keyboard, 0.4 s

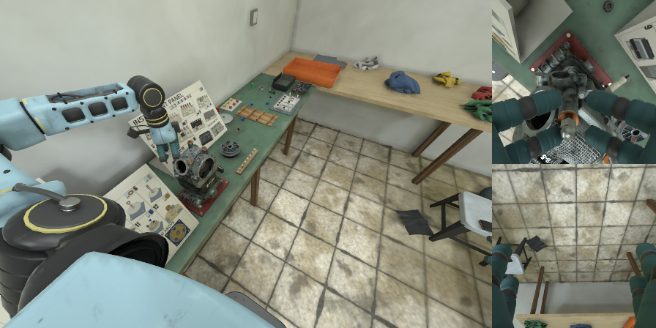R 481 329 57, 17 94 29, -85 0 52, 112, tips 19 -66 131, 19 66 131, -19 66 131, -19 -66 131. L -246 443 428, 0 100 0, -29 0 96, 18, tips 18 17 109, 19 -17 109, -19 -17 109, -19 17 109. Base. Head 31 49. Camera 1466, 0 75 66, 100 0 0

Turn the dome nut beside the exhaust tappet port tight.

R> s1 L> a16 s10 x1
